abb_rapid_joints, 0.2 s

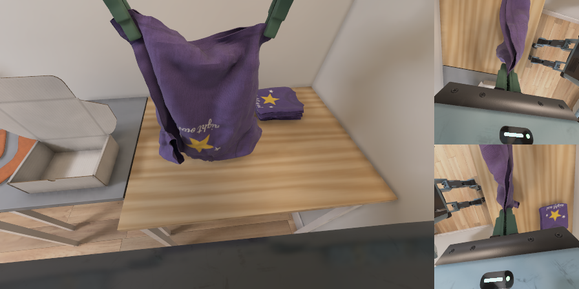R joints 151 30 -105 79 -48 91 -41, 507 -132 441, -1 25 -97, 100 1 -1, 2. L joints 154 26 -109 78 -45 88 -40, 506 107 445, 0 -25 -97, -100 -1 0, 3. Torso joints 445. Base. Head -5 52. Camera 166 -6 552, 61 -5 -79, -9 -100 0
T_ROB_R: MoveAbsJ [151.0,29.5,-105.1,79.2,-47.9,90.9,-40.9], vmax, fine, tool0;
T_ROB_R: g_MoveTo 2.3;
T_ROB_L: MoveAbsJ [153.6,25.8,-108.6,78.4,-44.7,87.6,-39.8], vmax, fine, tool0;
T_ROB_L: g_MoveTo 2.6;
Set_torso [445.5];
Set_base [0.0,0.0,0.0];
Set_head [-5.0,52.0];

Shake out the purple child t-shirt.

T_ROB_R: MoveAbsJ [150.8,29.7,-105.1,79.3,-47.9,90.7,-41.1], vmax, fine, tool0;
T_ROB_R: g_MoveTo 0.4;
T_ROB_L: MoveAbsJ [153.7,26.0,-108.6,78.7,-44.8,87.3,-39.6], vmax, fine, tool0;
T_ROB_L: g_MoveTo 0.0;
Set_base [-0.2,0.1,0.0];
